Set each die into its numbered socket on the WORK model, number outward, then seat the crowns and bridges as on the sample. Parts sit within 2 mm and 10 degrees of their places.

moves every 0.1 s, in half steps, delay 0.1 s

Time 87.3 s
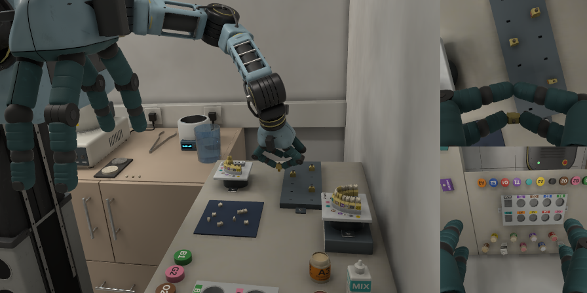C521 R466531332500600500523500597111t519434631i519566631m481566631r481434631e393487314 L527603476520593532586499448000t519506608i519493608m481486609r481514609e493519527

L438498576500554502500
L438500574500552502500
L436500574500552500500
L436500574500552500500
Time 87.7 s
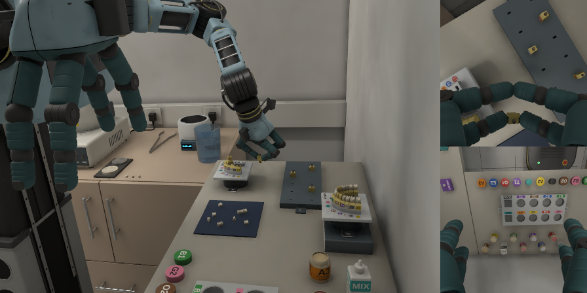C521 R466531333500600500523500597111t519434631i519566631m481566631r481434631e393487314 L519602486527593526569500428000t519506608i519493608m481486609r481514609e486516538

L436500572500552500500
L441504563500552500500
L451512553500550500500
L466522536500540500500
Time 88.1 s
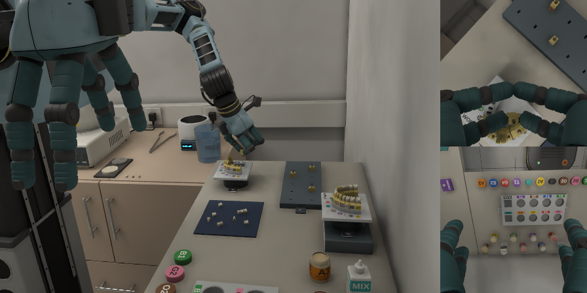C521 R466531333500600500523500597111t519434631i519566631m481566631r481434631e393487314 L510603497534593517546499411000t519506608i519493608m481486609r481514609e471514551

L479530521502526500500
L490528509500514500500
L494524504
L496514502
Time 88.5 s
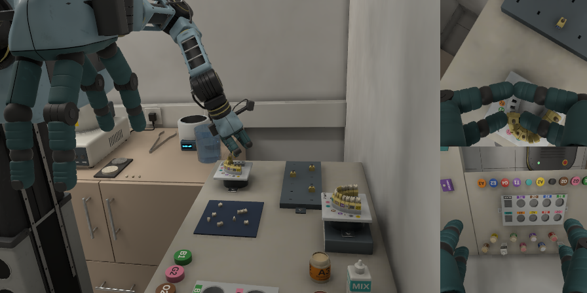C521 R466531333500600500523500597111t519434631i519566631m481566631r481434631e393486314 L506607502536593511530500404000t519506608i519493608m481486609r481514609e463514555

hold
hold
hold
hold
